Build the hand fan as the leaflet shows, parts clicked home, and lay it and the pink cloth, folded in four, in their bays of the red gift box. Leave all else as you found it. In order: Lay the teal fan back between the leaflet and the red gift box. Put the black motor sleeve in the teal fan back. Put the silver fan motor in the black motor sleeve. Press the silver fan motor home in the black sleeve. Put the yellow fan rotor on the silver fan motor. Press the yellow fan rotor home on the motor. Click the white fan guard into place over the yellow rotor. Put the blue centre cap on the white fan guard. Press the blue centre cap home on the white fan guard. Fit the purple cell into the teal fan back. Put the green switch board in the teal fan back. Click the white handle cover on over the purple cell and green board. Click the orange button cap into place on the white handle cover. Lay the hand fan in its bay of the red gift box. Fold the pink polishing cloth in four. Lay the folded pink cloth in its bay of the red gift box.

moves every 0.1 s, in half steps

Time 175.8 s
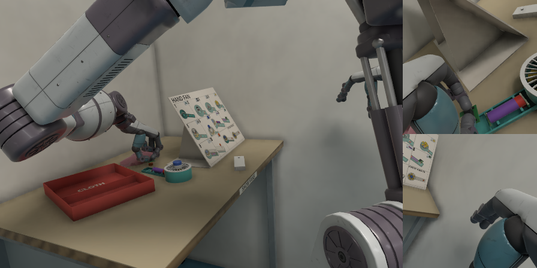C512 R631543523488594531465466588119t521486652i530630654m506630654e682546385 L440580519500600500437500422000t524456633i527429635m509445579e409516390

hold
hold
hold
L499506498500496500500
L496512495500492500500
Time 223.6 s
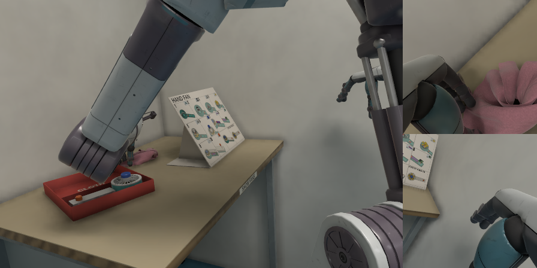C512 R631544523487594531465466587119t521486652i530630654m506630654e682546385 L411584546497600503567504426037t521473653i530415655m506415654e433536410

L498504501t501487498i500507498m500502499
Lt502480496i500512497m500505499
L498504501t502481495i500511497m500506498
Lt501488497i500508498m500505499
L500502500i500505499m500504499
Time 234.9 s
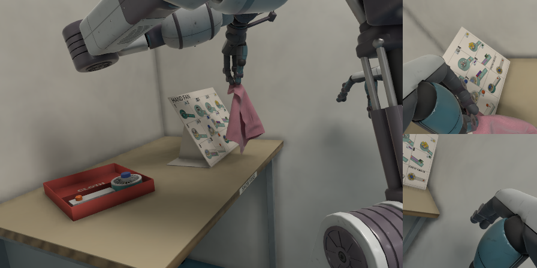C512 R631543523487594531465466588119t521486652i530630654m506630654e682546385 L524511516500600500531500405000t522450651i530431654m506432653e424478456

hold
L493506495
L486516488
L474532480
L465542472
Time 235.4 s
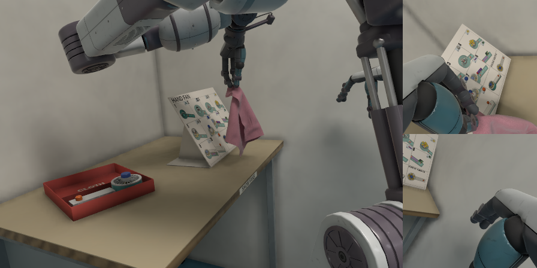C512 R631544523487594531465466588119t521486652i530630654m506630654e682546385 L522514514500600500531500405000t522450651i530431654m506432653e422480453

L454554465e456516441
L449562461e451516431
L448566460e452516426
L448566460e457518422
L448566460e458514421
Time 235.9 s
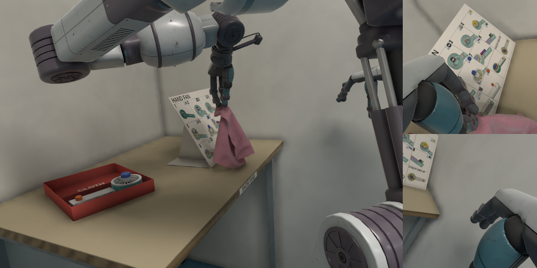C512 R631543523487594532465466587119t521486652i530630654m506630654e682546385 L509530504500600500530500405000t522450651i530431654m506432653e410484436

L448568460e460510420
L448568460e463508420
L448566460e465504420
L448568460e468502421
L448566460e471498421
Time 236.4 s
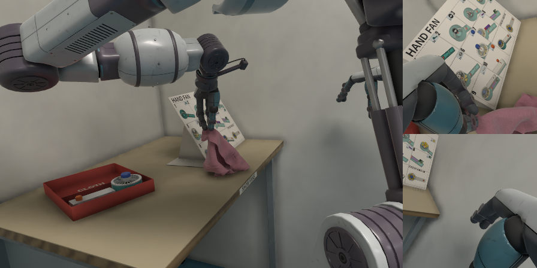C512 R631543523487594531465466587119t521486652i530630654m506630654e682546385 L496547494500600500530500405000t522450651i530431654m506432653e401486416

L448564460e474494421
L447566458e478492423
L448564460e479488428
L447566458
L445564459
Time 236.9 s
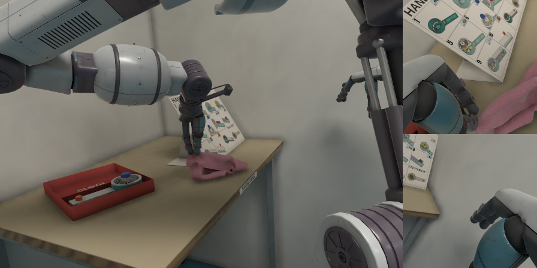C512 R631544523487594531465466587119t521486652i530630654m506630654e682546385 L483563483500600500530500405000t522450651i530431654m506432653e395484397

L445564459
L445560456
L444556455
L445546456
L450538463
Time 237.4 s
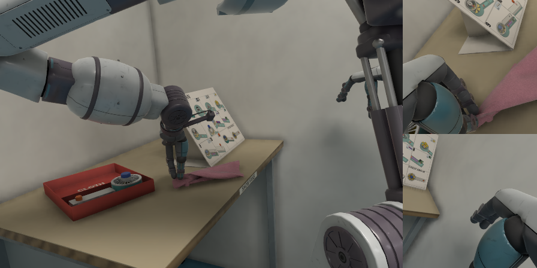C512 R631543523487594531465466587119t521486652i530630654m506630654e682546385 L469578472500600499530500405000t522450651i530431654m506432653e392479381

L463526473
L475516481500498500500
L488506491
hold
hold
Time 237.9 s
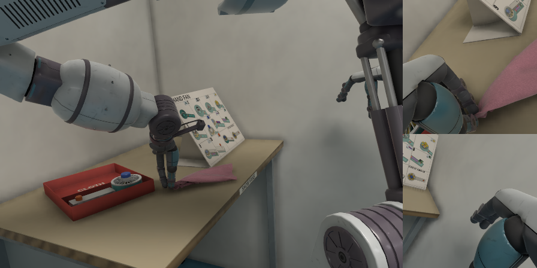C512 R631543523487594531465466588119t521486652i530630654m506630654e682546385 L463582467500600500531500405000t522450651i530431654m506432653e391476376

hold
R486504498499498498500t500503501i500497501m500496500
R468508498497496500500t500506501i500493501m500493500
R441514496496494498500t500509501i500491501m500490500
R420520492493492498500t500510500i500490500m500490500
R399524491492490496500t500510500i500491500m500490500e467526539
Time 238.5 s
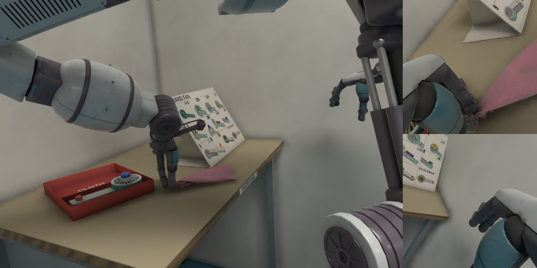C512 R623546522488595529462468587106t522495653i530621655m506621654e680548389 L463582467500600500531500405000t522450651i530431654m506432653e391476376

R387526489492488496500t500511500i500490500m500490500e459530545
R382526489492486496500t500511500i500490500m500489500e453532550
R383528487490486497500t500511500i500490500m500489500e450530550
R383526487490486497500t500511500i500490500m500489500e444528552
R382528489492486496500t500511500i500489500m500489500
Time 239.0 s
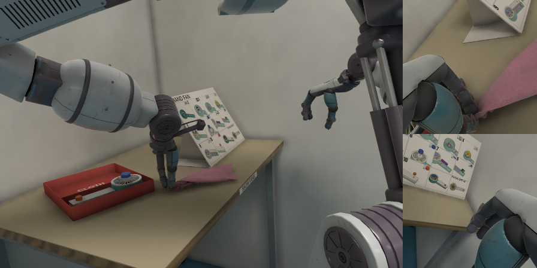C512 R591553518489597519451477584069t521513653i530603655m506602654e667556401 L463582468500600500531500405000t522450651i530431654m506432653e391476376

R382528489491488495500t500510500i500489500m500489500
R382528489491488495500t500509500i500495500m500495500
R382524489492486496500t500502500i500495500m500495500
R382524489492486496500t500502500
R382524489492486496500i500496500m500499500e416522545
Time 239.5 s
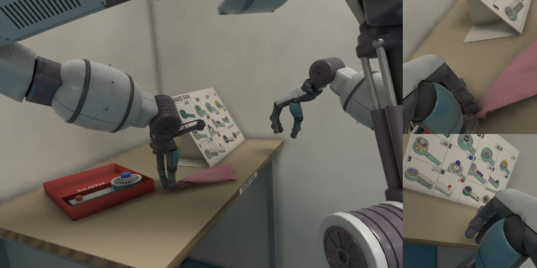C512 R562560515492599511441486579048t522523653i530591655m506591654e650562414 L463582468500600500531500405000t522450651i530431654m506432653e391476376

R380522487491488495500t501512498i500491498m500496499e412518544
R380522487491488495500t500502500i500500499m500499500e414514542
R382522489493486495500i500503500e415508541
R383526487493486495500e438500551
R392526488493488495500m500501500e455492563
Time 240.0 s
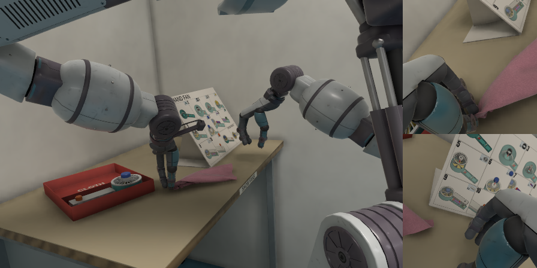C512 R532566511497600504431495573043t522527653i530590654m506589654e629565426 L463582467500600499531500405000t522450651i530431654m506432653e391476376

R404526491495490497500e468486563
R420528492495492497500e480484559
R442520494496494498500e486486544
R465514497497496500500
R483508498
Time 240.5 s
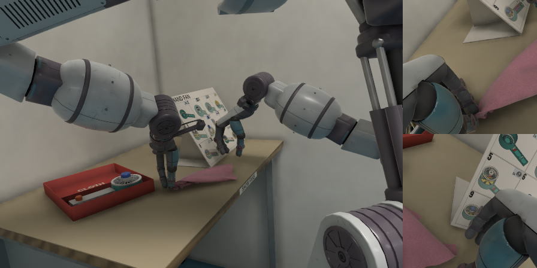C512 R514572509501600500427501568044t521526653i530590654m506590654e623562438 L463582468500600500531500405000t522450651i530431654m506432653e391476376

hold
hold
hold
hold
R496506495501500502500
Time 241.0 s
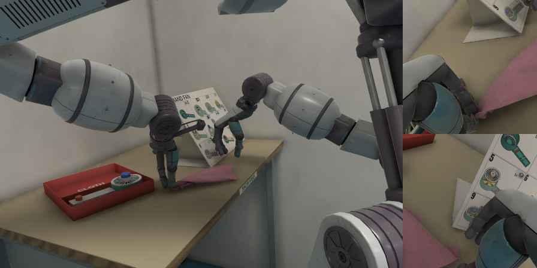C512 R513572509500600500427500568044t521526653i530590654m506590654e622562438 L463582468500600500531500405000t522450651i530431654m506432653e391476376

R491512492502500503500
R485520484504500505500e513502495
R480526480504500505500e517502492
R484536482505500503500
R486538485
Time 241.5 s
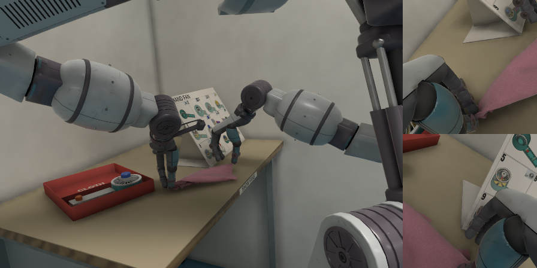C512 R509577506497600503427496568044t521526653i530590654m506590654e625563435 L463582468500600500531500405000t522450651i530431654m506432653e391476376

R492538493501500502500
R496530498
R500522500
R502514499
hold
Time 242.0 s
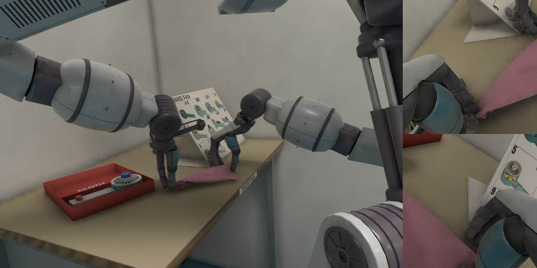C512 R508582505497600503427495568044t521526653i530590654m506590654e625563433 L463582467500600500531500405000t522450651i530431654m506432653e391476376

hold
hold
Rt500498501
hold
R501510502t500497501
R501508502
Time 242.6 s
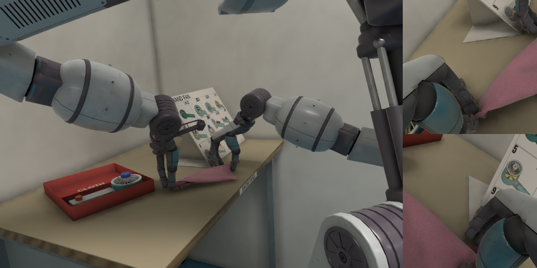C512 R508582505497600502427496568043t521527653i530590654m506590654e625563433 L463582467500600500531500405000t522450651i530431654m506432653e391476376

R501506502
Rt500497500
R502504499t500503500i500497500m500497500
Rt500505500i500496500m500495500
R500504500i500496500 L500500500
Rm500499500
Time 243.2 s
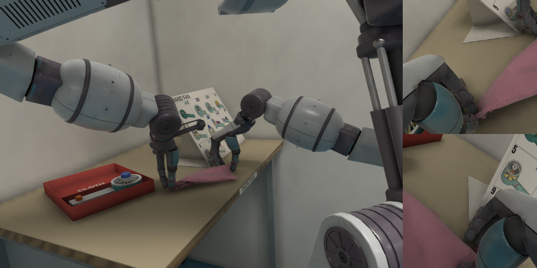C512 R508582504497600503427496568039t521528653i530587654m506587654e625563433 L463582467500600500531500405000t522450651i530431654m506432653e391476376

Rt501512498i500494499m500497499
Rt501519495i500489497m500495498
Rt502519495i500489497m500494498
Rt501512497i500492498m500495499
R500502500
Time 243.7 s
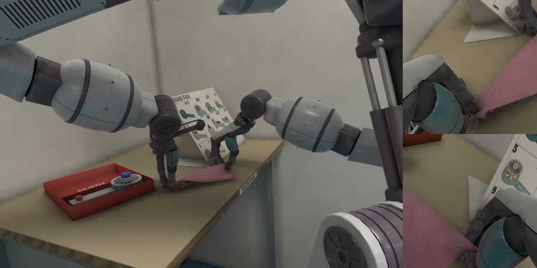C512 R508583505497600503427496568008t523548649i530574651m506580652e625564433 L463582468500600500531500405000t522450651i530431654m506432653e391476376

R500504500t500503500i500497500m500497500
R500506500t500503499i500497500m500497500
R501506502t500504499i500497500m500496500
R500506500t500502500
R502506499t499498502i500500501m500499501
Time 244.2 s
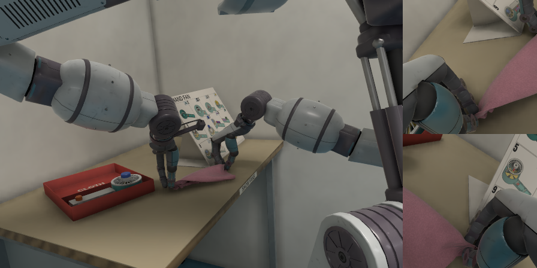C512 R508584505496600503427495568001t523551649i530571652m506575652e625564432 L463582467500600500531500405000t522450651i530431654m506432653e391476376

Rt499496502i500502501
Rt499494502i500502501
Rt500499501i500499500m500498500
Rt500505499i500494499m500496500
Rt500506498m500496499
R500506500t500507498i500493498m500497499
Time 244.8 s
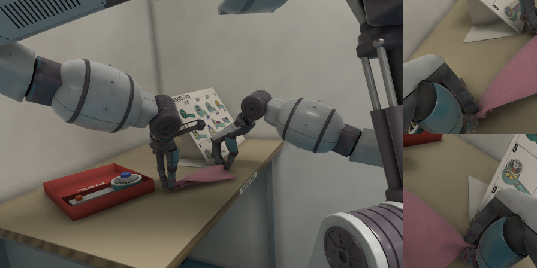C512 R508583505496600503427495568000t523552650i530571653m506571653e625564432 L463582467500600500531500405000t522450651i530431654m506432653e391476376

Rt500508498i500493498m500497500
Rm500498500
Ri500492498
R500506500t500509497i500491497m500498499
hold
Ri499491497
Rm500499500
Rt501508497
R500500500t501506498i500492498m500500501
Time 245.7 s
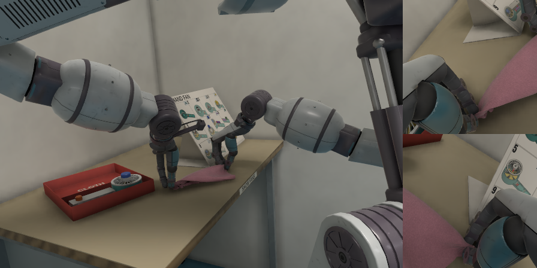C512 R508583505496600503427495568000t522552650i530570653m506567652e625564432 L463582467500600500531500405000t522450651i530431654m506432653e391476376

R501496502t501505499i500493498
R500494500
Rt500505499
R500496500
R500494500i500494498
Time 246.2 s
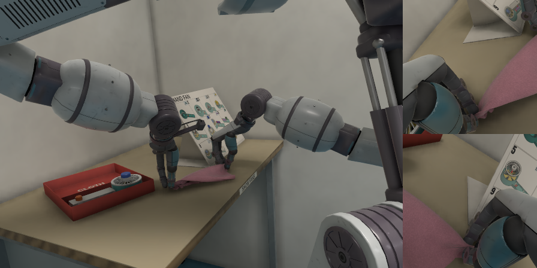C512 R508582505496600503427495568000t522552651i530570654m506568653e625564433 L463582467500600500531500405000t522450651i530431654m506432653e391476376

R500488500 L500494500
R500482500 L500484500
R500466500t500504499 L500468500
R500452500 L502458499
R499440498 L502448499
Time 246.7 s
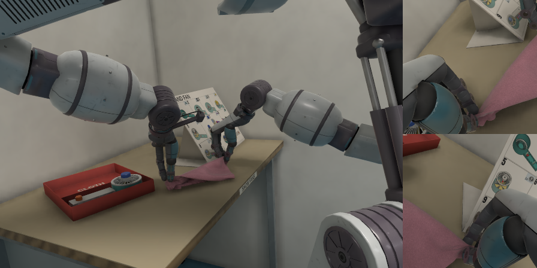C512 R508574505496600503427495568000t522552651i530570654m506568653e624563435 L464575467500600500531500405000t522450651i530431654m506432653e391473374

R500434500e489490531 L499442498
R498428501500498500500e504478558 L497438500
R500426503e509472569 L498436501500502500500
R498426504499496498500e495474562 L497432505500506500500
R497422505497494500500e481478553 L491428512500510500500
